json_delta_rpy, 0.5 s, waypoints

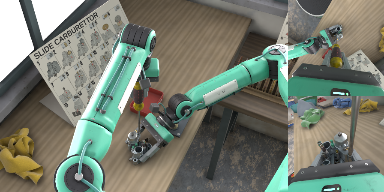R 561 -60 20, 26 85 -47, 96 -30 -1, 75. L 582 -105 254, 3 -2 -100, 77 63 1, 31. Base. Camera 139 433 1053, 40 -51 -76, -79 -61 -1

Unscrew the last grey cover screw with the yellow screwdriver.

{"right": {"position": {"x": 0.3, "y": -0.2, "z": 0.0}, "rotation": {"roll": -0.6, "pitch": -0.9, "yaw": 0.0}, "grip": 0.59}, "left": {"position": {"x": 0.2, "y": 1.4, "z": -2.2}, "rotation": {"roll": -0.5, "pitch": 0.2, "yaw": 0.1}, "grip": 0.00}, "base": {"forward": -0.2, "left": 0.6, "turn_left": 0.0}}
